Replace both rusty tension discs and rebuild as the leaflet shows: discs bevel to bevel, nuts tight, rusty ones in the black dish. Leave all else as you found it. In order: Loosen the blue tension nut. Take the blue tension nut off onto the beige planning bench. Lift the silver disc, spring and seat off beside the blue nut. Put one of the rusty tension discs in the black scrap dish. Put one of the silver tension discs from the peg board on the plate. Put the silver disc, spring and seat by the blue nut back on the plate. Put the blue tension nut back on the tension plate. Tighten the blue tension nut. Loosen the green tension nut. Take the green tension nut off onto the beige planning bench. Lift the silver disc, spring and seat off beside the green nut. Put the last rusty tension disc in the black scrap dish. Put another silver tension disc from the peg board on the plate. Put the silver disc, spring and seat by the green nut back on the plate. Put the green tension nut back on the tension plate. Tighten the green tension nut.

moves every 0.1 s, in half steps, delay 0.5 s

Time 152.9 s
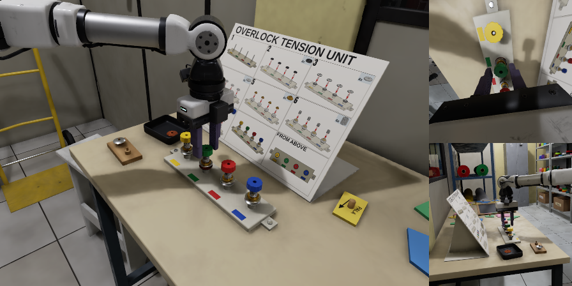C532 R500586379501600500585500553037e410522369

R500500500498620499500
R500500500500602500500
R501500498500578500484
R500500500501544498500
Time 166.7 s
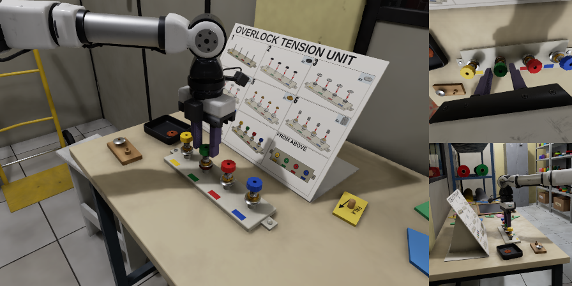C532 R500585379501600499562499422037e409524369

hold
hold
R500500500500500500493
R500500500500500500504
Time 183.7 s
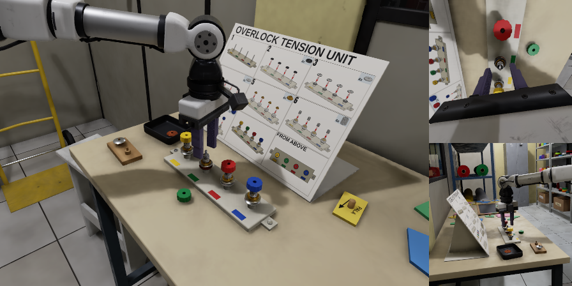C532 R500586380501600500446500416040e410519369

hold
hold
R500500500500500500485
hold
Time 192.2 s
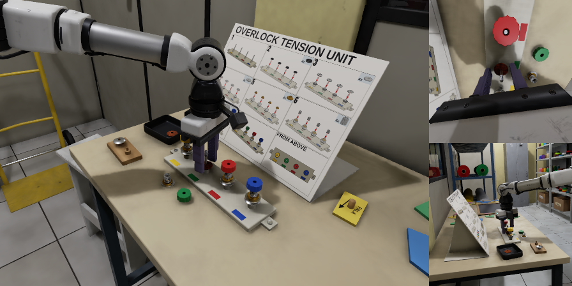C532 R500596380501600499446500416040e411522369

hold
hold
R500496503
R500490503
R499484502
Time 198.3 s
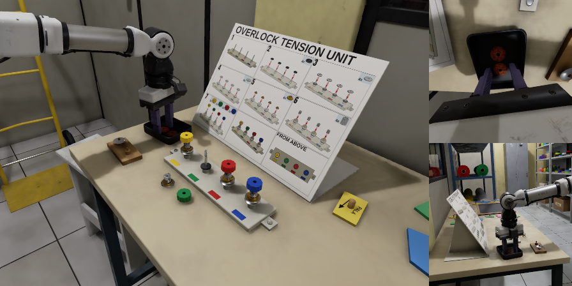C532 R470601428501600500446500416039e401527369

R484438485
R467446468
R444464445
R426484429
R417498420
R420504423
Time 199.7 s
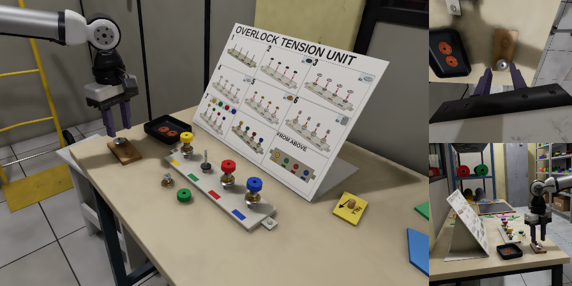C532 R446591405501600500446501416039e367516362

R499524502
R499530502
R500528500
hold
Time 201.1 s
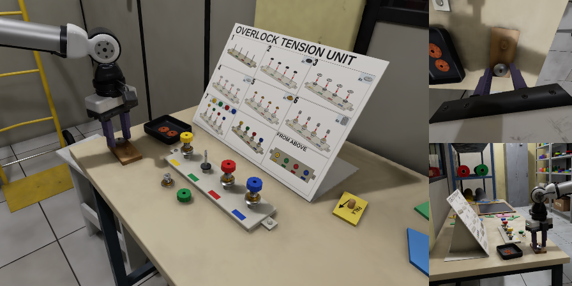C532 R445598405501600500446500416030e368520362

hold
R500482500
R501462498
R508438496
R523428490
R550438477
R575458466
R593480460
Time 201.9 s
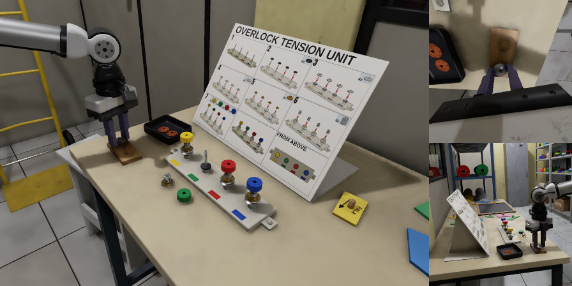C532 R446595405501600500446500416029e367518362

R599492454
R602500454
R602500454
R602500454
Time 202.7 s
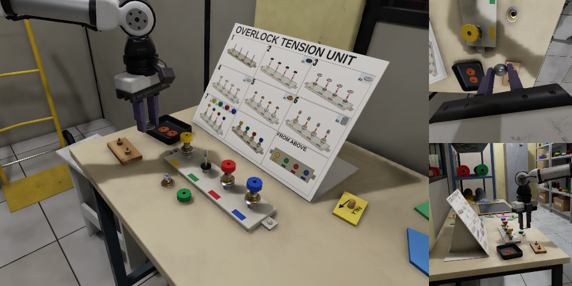C532 R472581393501600500446500416029e388511367

R542518481
R519514492
hold
hold
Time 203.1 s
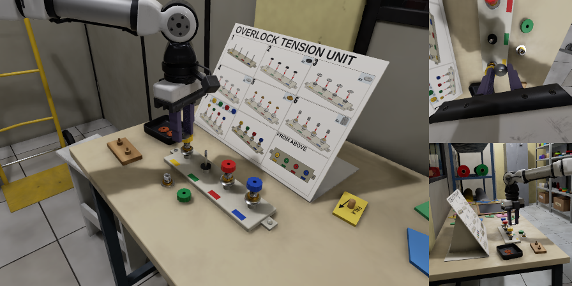C532 R492581383501600499446500416029e405511369

hold
hold
R498502499
R498504499
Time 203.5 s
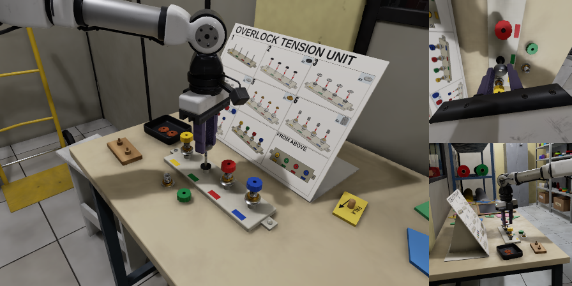C532 R500584380501600500446500416029e411513368

R500508500
R500512500
R500514500
R500512500
R500512500
R500512500
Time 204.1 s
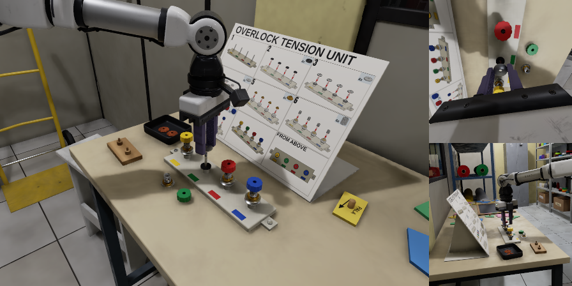C532 R500585379501600500446500416029e410513368

R500514500
R500512500
R500512500
R500512500
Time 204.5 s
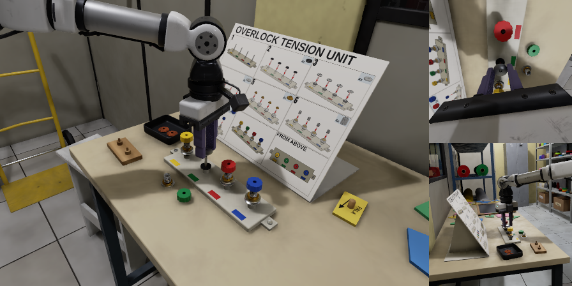C532 R500587379501600499446500416029e411514369

R500512500
R500512500
R500512500
R500512500
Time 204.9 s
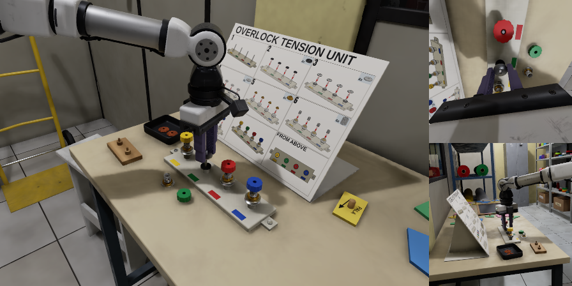C532 R500590379501600499446500416029e411516369

R500512500
R500512500
R500512500
R500510500
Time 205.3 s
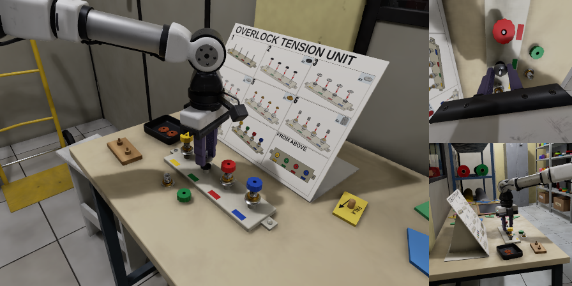C532 R500592379501600499446500416029e411517369

hold
hold
hold
R500500500500500500511
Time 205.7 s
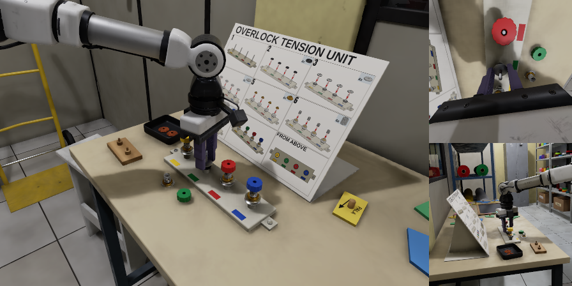C532 R500595379501600499446500416029e411518369

hold
hold
hold
hold
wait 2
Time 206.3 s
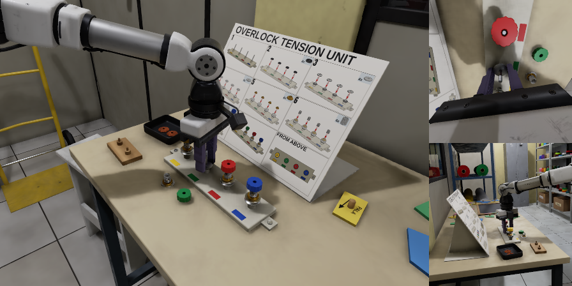C532 R500596379501600499446500416029e411519369

hold
R500490500
R500478500
R500462500
R497454500
R485446494
R465444486
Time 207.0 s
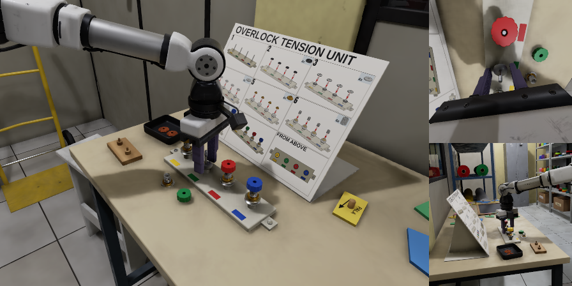C532 R500596379501600499446500416040e411518369

R436460475
R415488466
R420526467
R439552474
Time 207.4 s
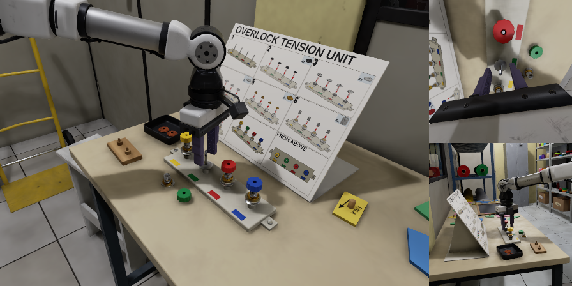C532 R500588379501600500446500416040e409513369

R466560485
R485548494
R497528498
hold
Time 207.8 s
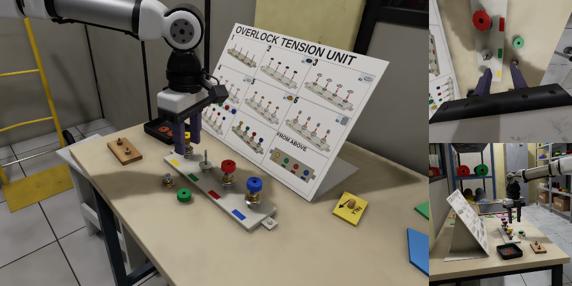C532 R486582374501600500446501416040e395509368

hold
hold
R500516500
R500534500
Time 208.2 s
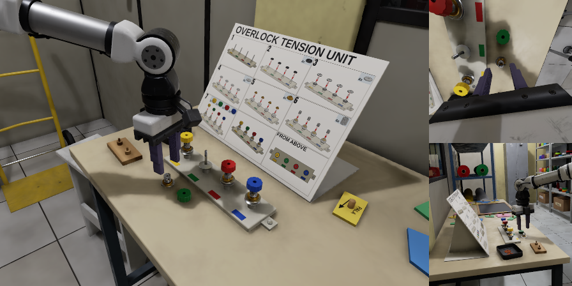C532 R480592371501600499446500416040e391513368

R500546500
R500542500
R500526500
R500510500
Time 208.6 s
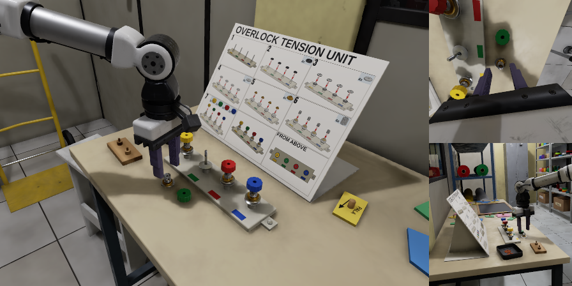C532 R480594371501600500446500416040e392514368

hold
hold
R500500500500500500485
hold
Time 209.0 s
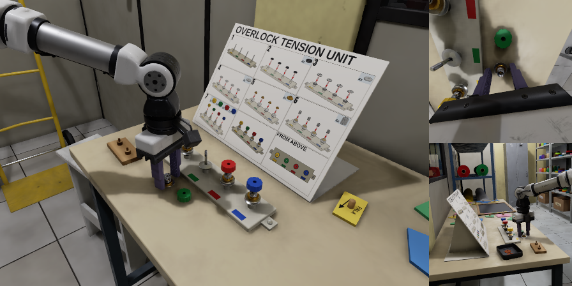C532 R480602371501600499446500416040e393518369

hold
hold
hold
hold
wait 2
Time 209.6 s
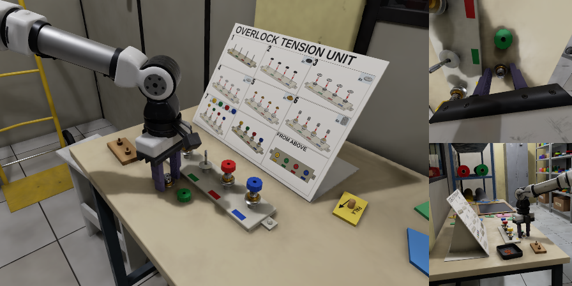C532 R480602371501600499446500416030e393518369

R500476500
R500450500
R505424504
R514416505
R535420514
R554438521
R574466531
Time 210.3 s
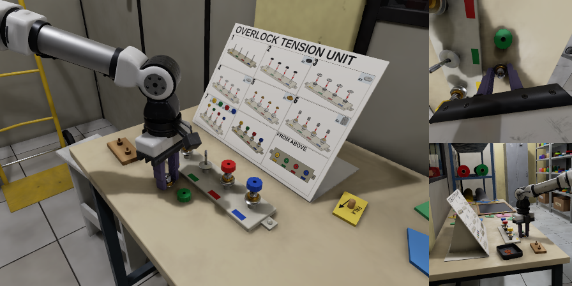C532 R480599371501600499446500416029e392515368

R580494533
R565512526
R540520517
R517514510
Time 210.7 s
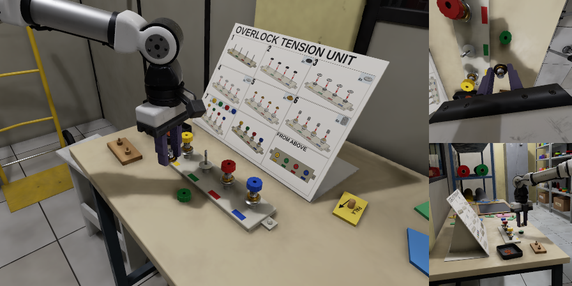C532 R485583373501600499446500416029e397508368

hold
R500502500
hold
hold
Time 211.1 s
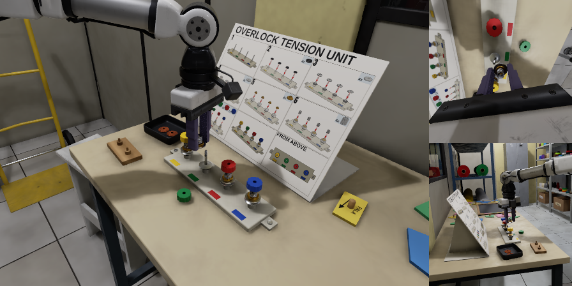C532 R499582379500600499446499416029e410510368

hold
R501500498
R503502500
R503504500
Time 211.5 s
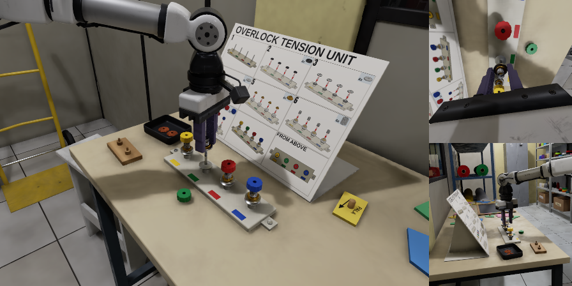C532 R500583379501600500446500416029e410511368

R502508501
R500510500
R500512500
R500512500
R500510500
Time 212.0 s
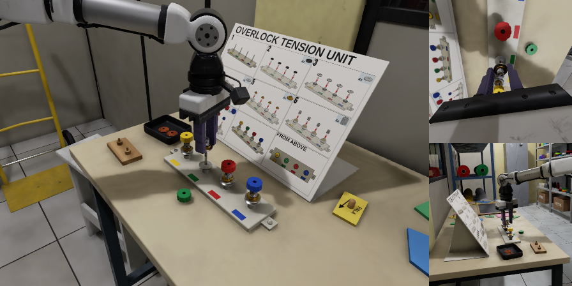C532 R500584379501600499446500416029e411511368

R500510500
R500510500
R500512500
R500512500
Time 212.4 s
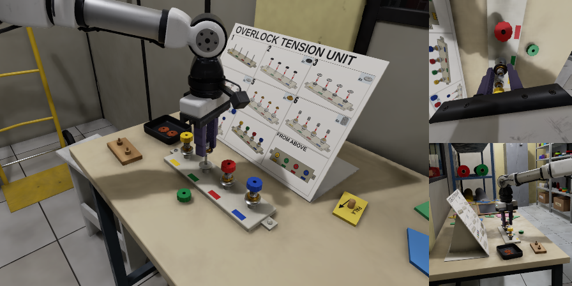C532 R500586379501600499446500416029e411512368

R500510500
R500510500
R501510498
R501512498
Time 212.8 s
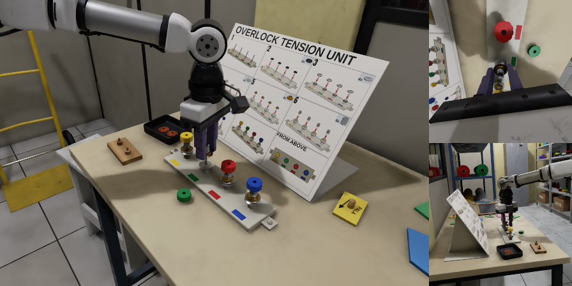C532 R500588379501600499446500416029e411513368

R500512500
R500510500
R500510500
R500510500
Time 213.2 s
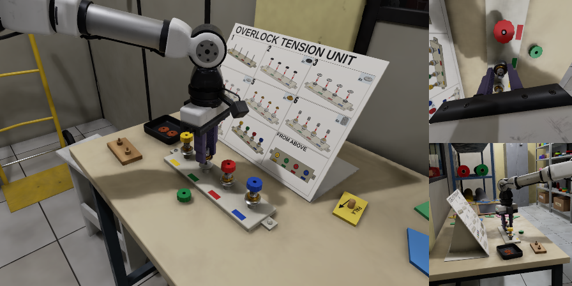C532 R500590379501600499446500416029e411515369

R500508500
R500504500
hold
hold
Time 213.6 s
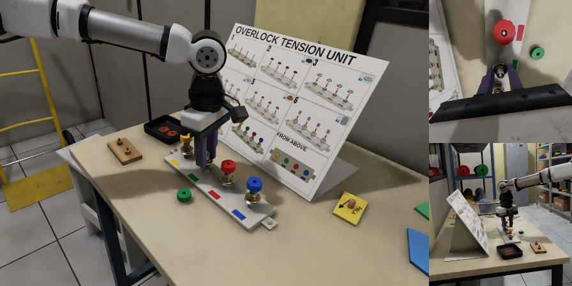C532 R500593379501600499446500416029e412516369

R500500500500500500511
hold
hold
hold
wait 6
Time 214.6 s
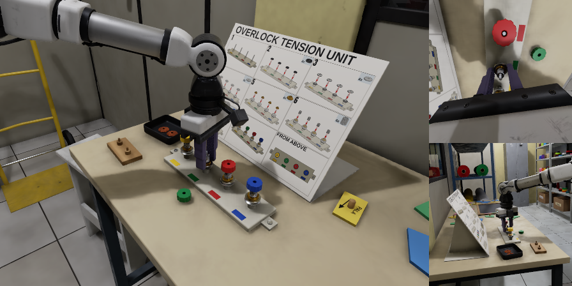C532 R500594379501600500446500416029e412516369

R500474500
R498448499
R491436486500502500500
R481446466500504500500
R467466438500506500500
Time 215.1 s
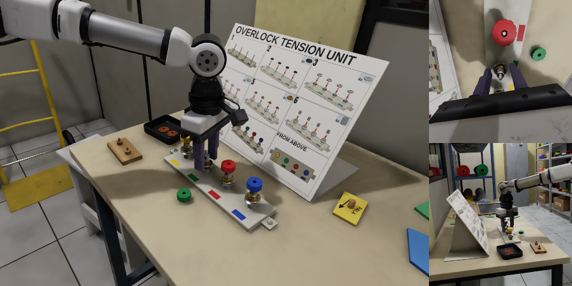C532 R500594379501600499446500416040e412516369

R456490419500506500500
R459526422499506502500
R469552442499504502500
R484560465499504502500
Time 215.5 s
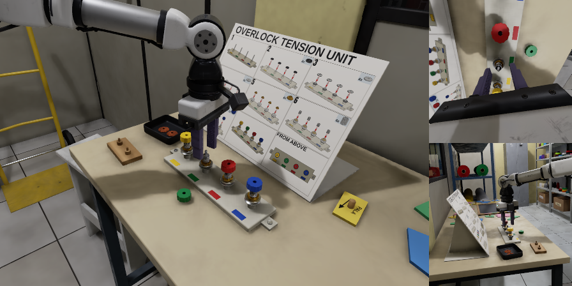C532 R499583376501600500445500417040e409510368

R492548484
R498528496
hold
hold
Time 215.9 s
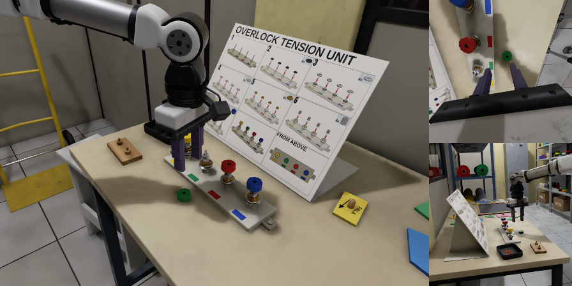C532 R491586362501600500442500419040e402508368

hold
R500512500500512500500
R500526500500520500500
R501538498500516500500
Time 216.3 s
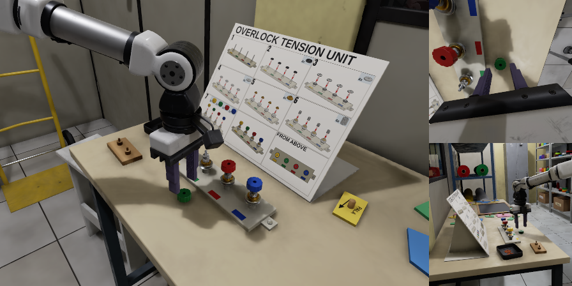C532 R490593360500600500441500419040e402511369

R501540498
R500528500
hold
hold
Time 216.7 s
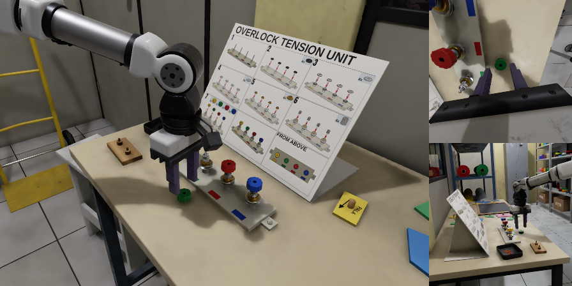C532 R490595360500600500435500424040e403513369

hold
R500500500500500500481
hold
hold
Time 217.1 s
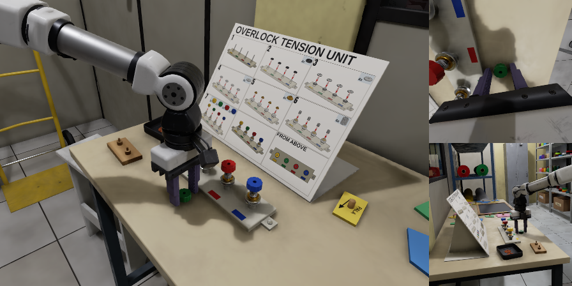C532 R490601360500600500433500425040e404516369

hold
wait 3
R500500500500500500493
hold
hold
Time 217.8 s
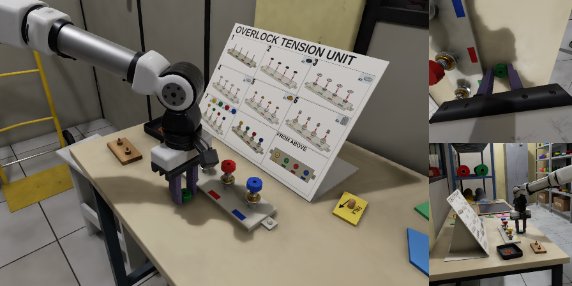C532 R490601360500600500433500425028e404516369

R499474502
R499448502
R502422507500494500500
R506416515500490500500
R519422534500488500500
R528440553500488500500
R538468573500486500500
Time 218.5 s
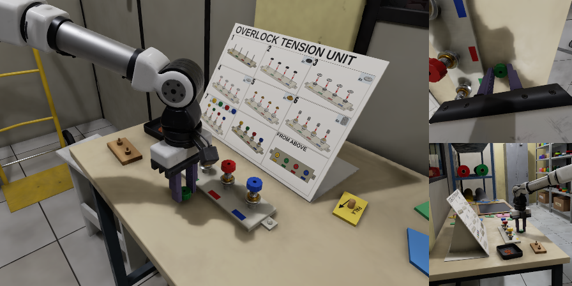C532 R490596360501600500434500425028e403513369

R540494577500486500500
R530514563500490500500
R520522540500494500500
R511516518
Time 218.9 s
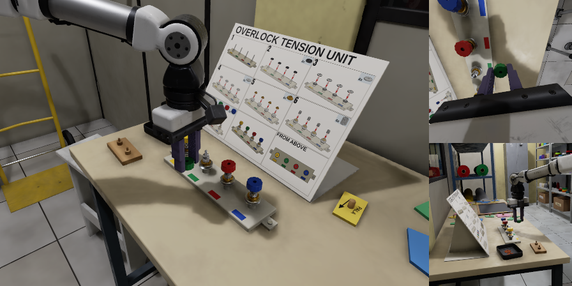C532 R493581366500600500439500421028e404506368

hold
hold
hold
hold
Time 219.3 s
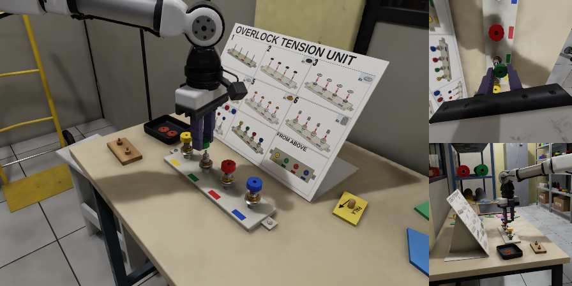C532 R499582379500600499445499416028e410508368

R501502498
R501506498
R501510498
R500510500
R500510500
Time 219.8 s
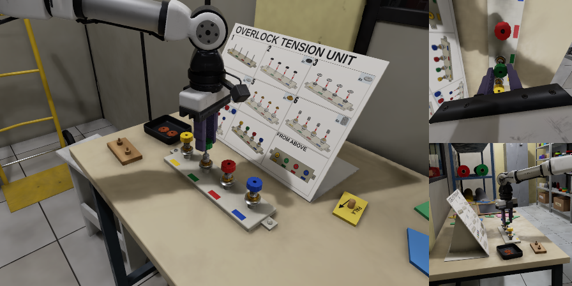C532 R500582379500600499446500416028e411509368

R500510500
R500510500
R500508500
hold
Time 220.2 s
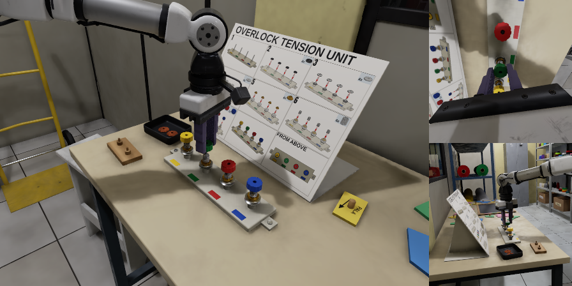C532 R500584379500600499446500416028e411510368

hold
R500502500500526500500
R500502500501556498500
R500504500501588498500
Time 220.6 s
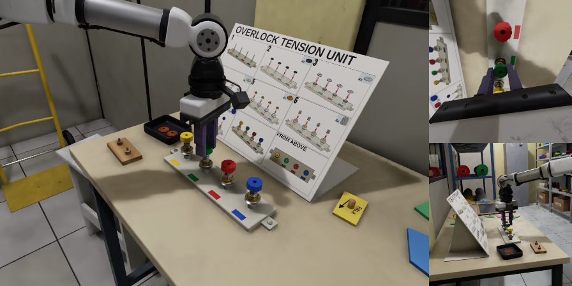C532 R500586379501600499446500416028e412511368

R500504500501610498500
R500504500501622498500
R500504500501624498500
R500504500500624497500
R500504500500624497500
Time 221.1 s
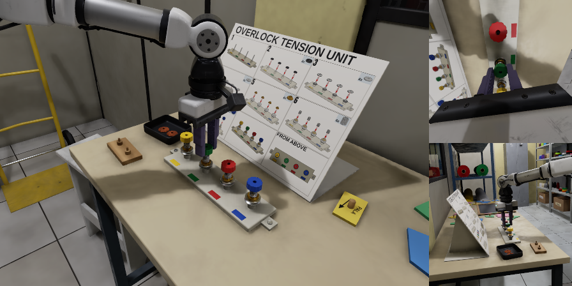C532 R500586379501600500427500432028e411512368

R500504500500624497500
R500504500498624499500
R500504500498624499500
R500504500500626497500
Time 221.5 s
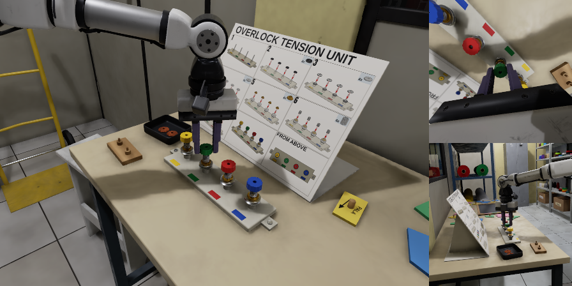C532 R500586379500600500400500509028e411514368

R500504500500626497500
R500504500498624499500
R500504500498624499500
R500504500498624499500
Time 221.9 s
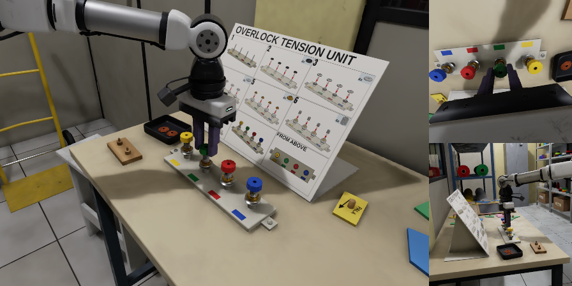C532 R500586379500600500442500581028e411515369

R500504500498624499500
R500504500500624500500
R500504500500626500500
R500504500498626499500
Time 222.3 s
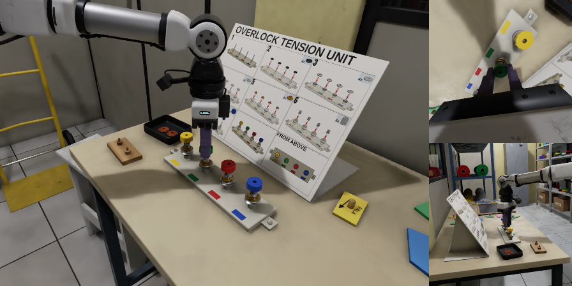C532 R500586379500600500524500597028e410517369

R500504500498624499500
R500504500500624497500
R500504500501624498500
R500504500501620498500e494514501
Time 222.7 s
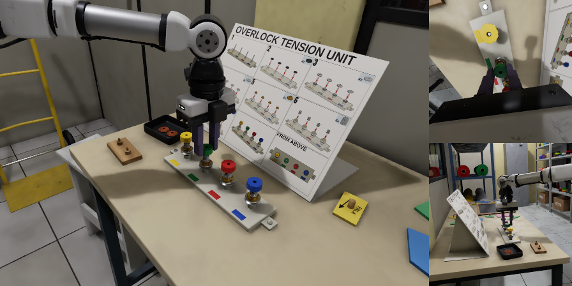C532 R500586379500600500590500545028e410518369

R498504499500604500500
R498504499498580499510
R498504499498544499509
R498504499500516500500
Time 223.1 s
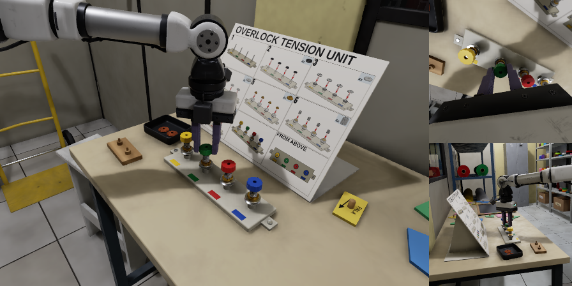C532 R500586379501600500592499460028e410519369

hold
hold
hold
hold
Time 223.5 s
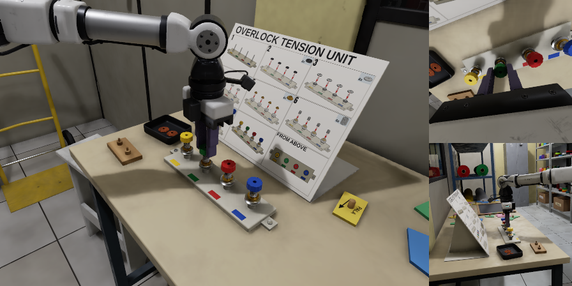C532 R500586379501600500549499413028e410521369

hold
R502500501500474500500
R502500501500444500500
R500498500500412500500
